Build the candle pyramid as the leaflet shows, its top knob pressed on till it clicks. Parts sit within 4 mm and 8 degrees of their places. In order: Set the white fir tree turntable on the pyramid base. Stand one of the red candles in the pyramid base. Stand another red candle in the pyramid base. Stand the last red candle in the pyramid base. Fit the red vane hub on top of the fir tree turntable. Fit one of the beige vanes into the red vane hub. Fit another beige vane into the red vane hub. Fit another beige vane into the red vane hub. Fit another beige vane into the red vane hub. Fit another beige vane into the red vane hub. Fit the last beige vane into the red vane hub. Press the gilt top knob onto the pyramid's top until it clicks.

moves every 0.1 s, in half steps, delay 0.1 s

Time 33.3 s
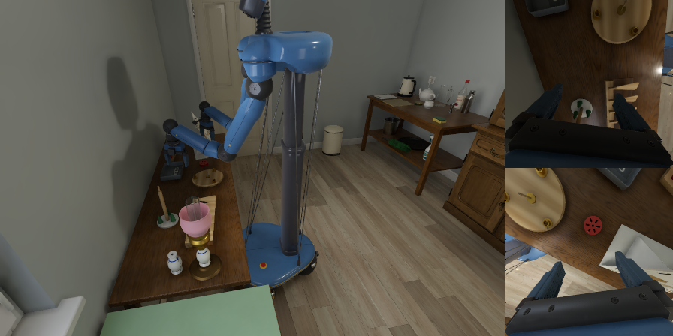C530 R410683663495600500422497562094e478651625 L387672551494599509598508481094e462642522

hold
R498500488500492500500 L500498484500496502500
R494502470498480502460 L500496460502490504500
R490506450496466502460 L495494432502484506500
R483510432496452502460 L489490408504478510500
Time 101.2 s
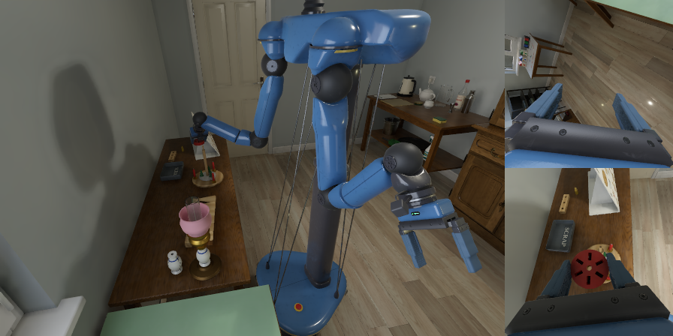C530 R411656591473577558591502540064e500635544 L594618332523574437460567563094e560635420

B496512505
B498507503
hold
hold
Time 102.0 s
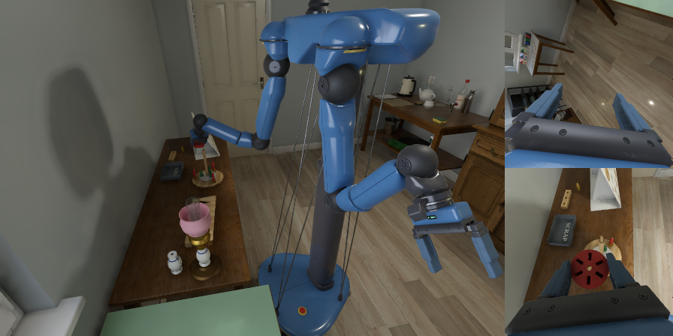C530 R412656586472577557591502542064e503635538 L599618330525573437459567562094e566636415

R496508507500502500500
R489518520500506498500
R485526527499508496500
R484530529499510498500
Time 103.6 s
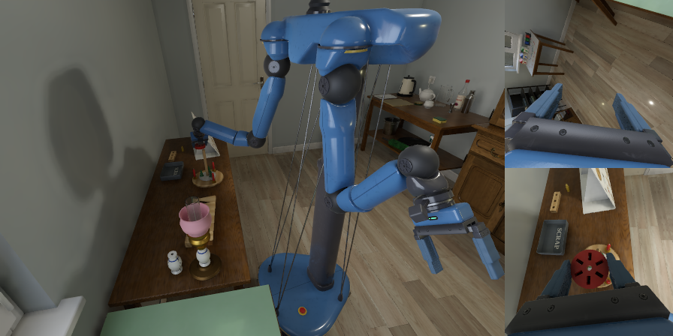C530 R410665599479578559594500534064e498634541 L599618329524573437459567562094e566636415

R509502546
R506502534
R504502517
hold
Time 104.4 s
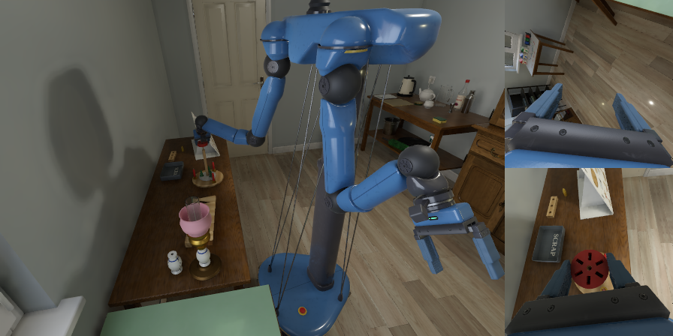C530 R412666609479578559594500534064e497633544 L599618329524573437459567562094e566636415

R500504500
R500506500
R500512500
R500516500
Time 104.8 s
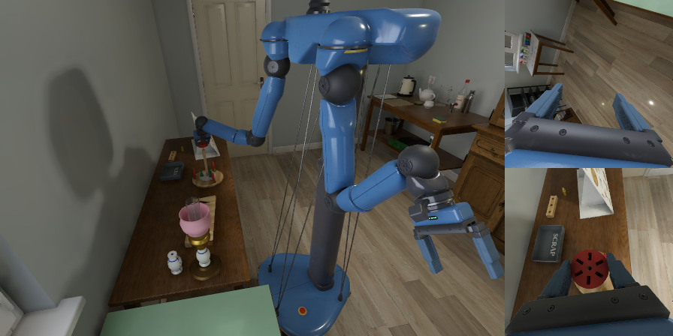C530 R412667609479578559594500534064e497633544 L599618330524573437459567562094e566636415

R500524500
R500528500
R502524500
R500518498
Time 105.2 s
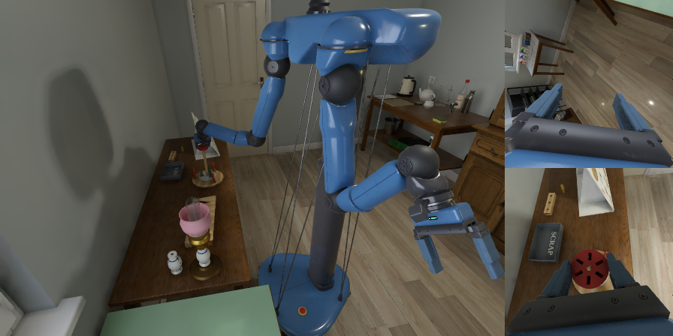C530 R412673609479578559594500534064e498633544 L599618329524573437459567562094e566636415

R500510498
hold
hold
R500502500500500500516
hold
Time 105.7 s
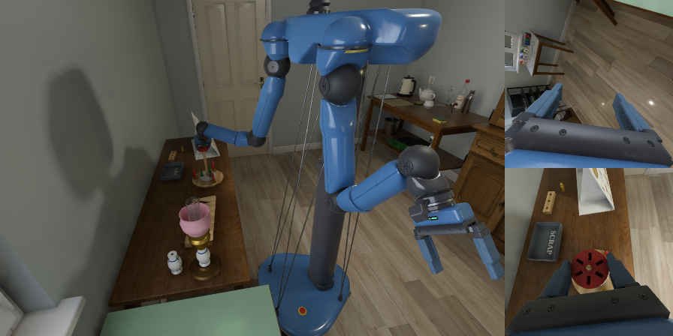C530 R412674608479578559594500534064e498633544 L599618329524573437459567562094e566635415

hold
hold
hold
R500498502
R503488497
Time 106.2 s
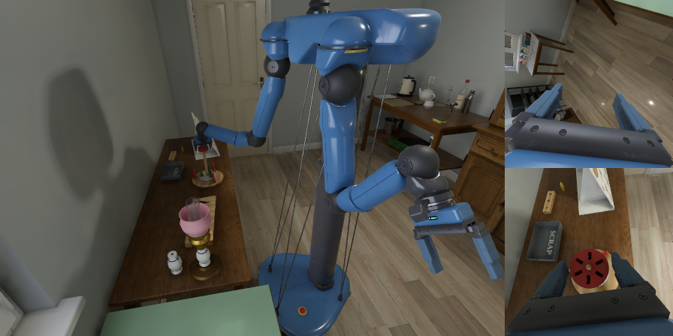C530 R412675608479578559594500534080e498633544 L599618329524573437459567562094e566636415

R505470489
R506458477500498500460
R507452465500496500460
R506464444500492500460
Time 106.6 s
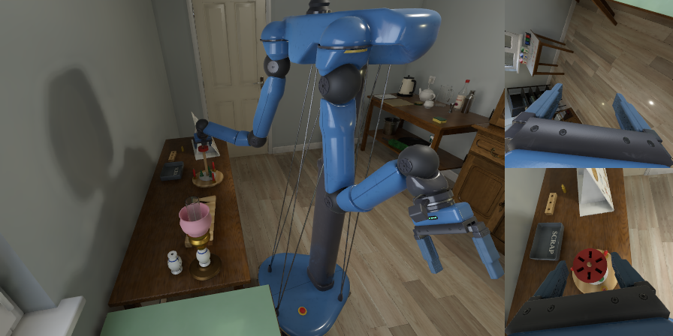C530 R413669606478578559594500535080e499634543 L599618330524573437459567562094e566636415

R502486418500484500500
R502506402502478500472
R501514397502476500500
R501522399501476502500
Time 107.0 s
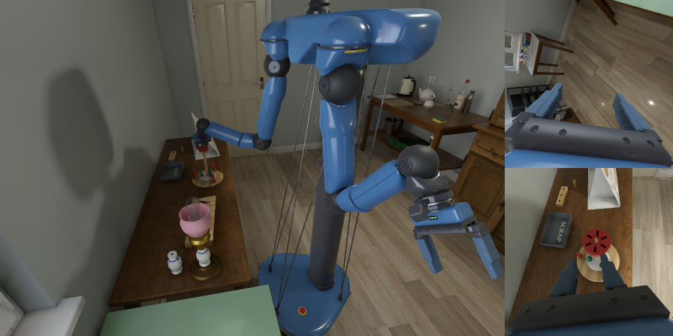C530 R413665589472577557589500545040e506636538 L599618330525573437459567562094e566636415

R501528399501474502500
R501532399500474502500
R499534401500474502500
R500538401501472502500
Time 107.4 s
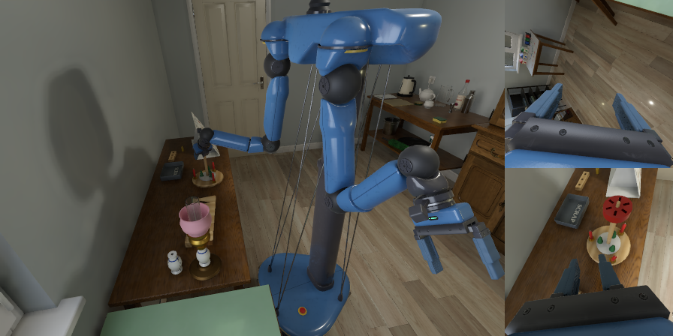C530 R414671567460576551579500561036e516637534 L599618329524573437459567562094e566636415

R500540401501472502500
R503540400500472502500
R503538400500470502500
R502540402500468502500
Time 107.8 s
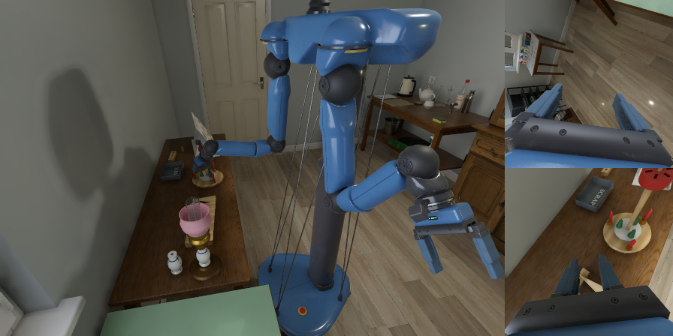C530 R414679544449575543565500576036e522637534 L599618329524573437459567562094e566636415

R501538399500468502500
R501538397500468500500
R501536397500468500500
R501534397500468502500
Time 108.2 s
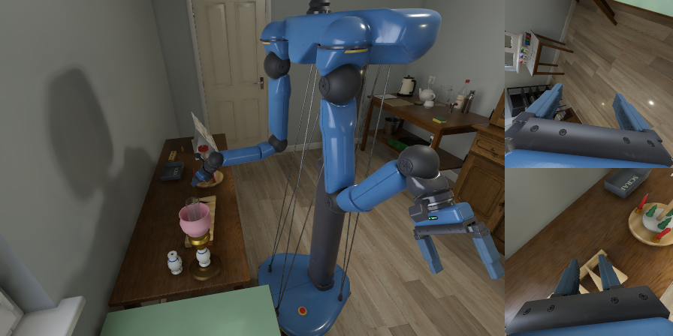C530 R415688522440574530545500589036e524637534 L599618329524573437459567562094e566636415

R503534398500468502500
R504534396500468500500
R504534396500470500500
R502534395498470500500
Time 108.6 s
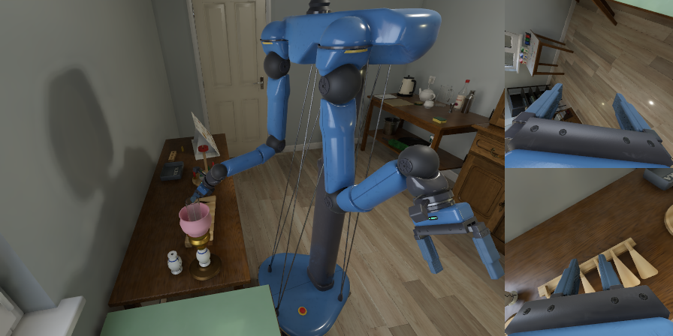C530 R416695500434573516523500597036e521637533 L599618329524573437459567562094e566636415

R503534398498472500500
R503532400500474500500
R501532405500476500500
R501528424498482500500
